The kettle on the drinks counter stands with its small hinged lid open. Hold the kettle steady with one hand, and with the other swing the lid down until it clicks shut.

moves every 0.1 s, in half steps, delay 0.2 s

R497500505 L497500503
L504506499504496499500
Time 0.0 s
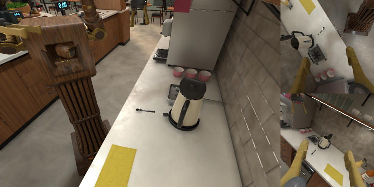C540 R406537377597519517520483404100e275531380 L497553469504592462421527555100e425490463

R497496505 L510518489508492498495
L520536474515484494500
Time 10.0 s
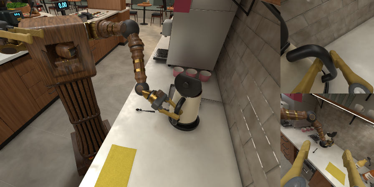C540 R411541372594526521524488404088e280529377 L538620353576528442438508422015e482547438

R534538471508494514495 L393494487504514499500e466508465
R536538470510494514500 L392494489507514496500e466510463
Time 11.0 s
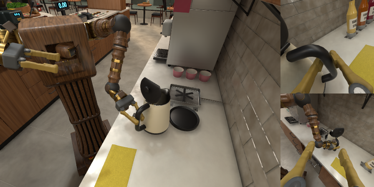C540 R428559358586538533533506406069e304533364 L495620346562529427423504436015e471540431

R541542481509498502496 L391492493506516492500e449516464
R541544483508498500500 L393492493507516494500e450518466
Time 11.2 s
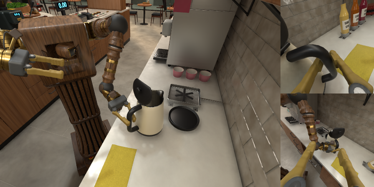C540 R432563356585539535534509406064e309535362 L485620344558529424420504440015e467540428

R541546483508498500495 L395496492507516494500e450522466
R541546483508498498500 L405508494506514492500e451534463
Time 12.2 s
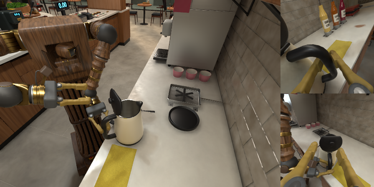C540 R452584347585530543538519410052e333555357 L460631341548530418413503450015e457549420

R524528498504500493500 L498492507504500491500e492518492
R517520502 Le492518492
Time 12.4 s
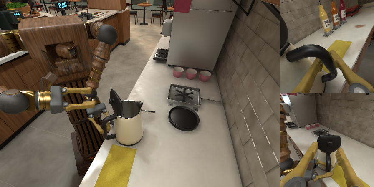C540 R455587346586528543539520410052e337559358 L460631341548529418413502450015e457549420

R512516505503500495500 L500492506e489520490
L500494506504500491500e490518492
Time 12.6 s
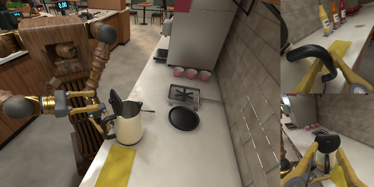C540 R457590346586525544540520411052e340562358 L460631341548529417413502450015e457549420

Le490516492
L498492507e492514494
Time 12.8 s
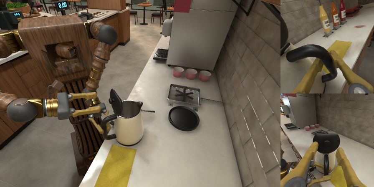C540 R458591346586524544540521411052e341564358 L460631341549529417414502450015e457549420

R496496507 Le492514494
Le492514494
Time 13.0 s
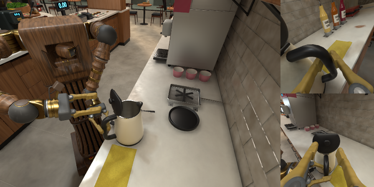C540 R458591346586524544540521411052e341564358 L460631341549528417413502450015e457549420

Le492514494
Le492514494
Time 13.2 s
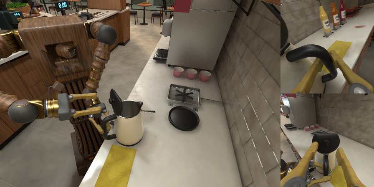C540 R458591345587524544540521411052e341564358 L460631341548528417413502450015e457549420

L498494507504500491500e494520493
R493496512 Le494520493
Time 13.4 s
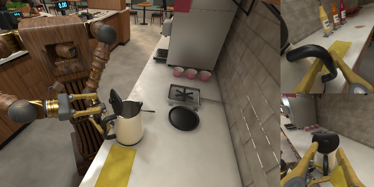C540 R458591345587524544540521411052e341564358 L460631341548528417413502450015e457549420

R493494512 Le492516494
R493494512 Le492514494
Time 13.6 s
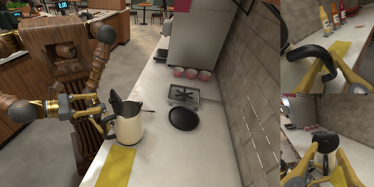C540 R458591345587524544540521411052e341564358 L460631341549528417413502450015e457549420

Le492514494
Le492514494
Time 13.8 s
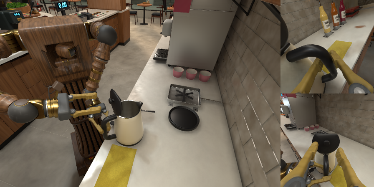C540 R458591346587524544540521411052e341564358 L460631341549528417413502450015e457549420

Le492516494
R494498510 Le492516494
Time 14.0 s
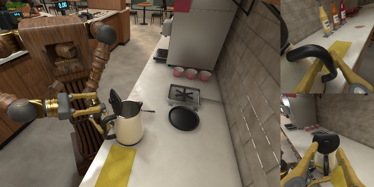C540 R458591346587524544540521411052e340564358 L460631341549528417413502450015e456549420

Le492514494
Le494518493
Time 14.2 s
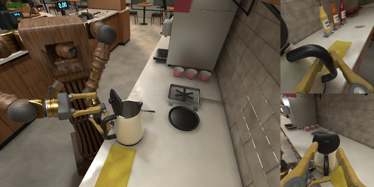C540 R458591346586524544540521411052e340564358 L460631341549528417413502450015e456549420

R496498509 Le494518493
R508500516 Le492514494
